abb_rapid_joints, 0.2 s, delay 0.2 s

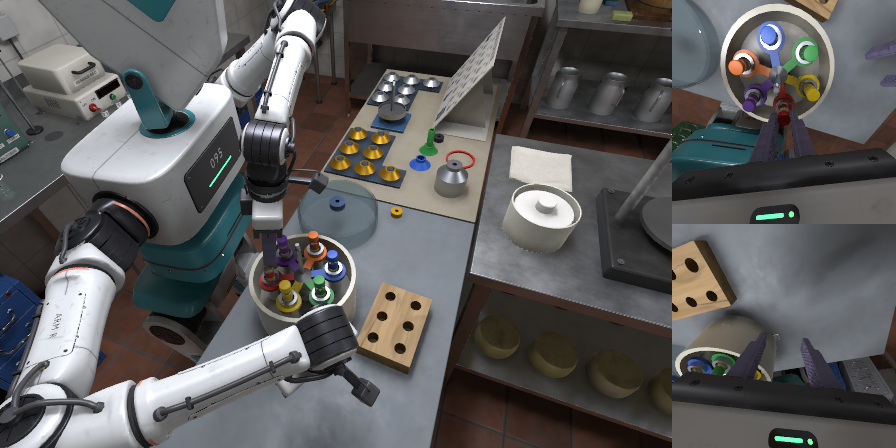R joints 110 60 -106 99 119 -95 73, 390 -283 1003, -28 20 -94, -57 -82 0, 60. L joints 132 -5 -104 92 142 -73 104, 278 -110 1074, -14 -5 -99, 35 -94 0, 21. Torso joints 367. Base. Camera 536 -521 1654, -19 65 -73, 97 23 -4
T_ROB_R: MoveAbsJ [110.0,60.2,-106.5,99.2,119.0,-95.5,73.0], vmax, fine, tool0;
T_ROB_R: g_MoveTo 60.2;
T_ROB_L: MoveAbsJ [132.4,-5.2,-103.6,92.3,141.7,-72.9,104.2], vmax, fine, tool0;
T_ROB_L: g_MoveTo 20.8;
Set_torso [367.0];
Set_base [0.0,0.0,0.0];

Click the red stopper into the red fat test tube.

T_ROB_R: MoveAbsJ [110.0,60.2,-106.5,99.1,119.0,-95.6,73.0], vmax, fine, tool0;
T_ROB_L: MoveAbsJ [132.3,-5.3,-103.6,93.3,141.4,-72.1,104.9], vmax, fine, tool0;
T_ROB_L: g_MoveTo 10.2;
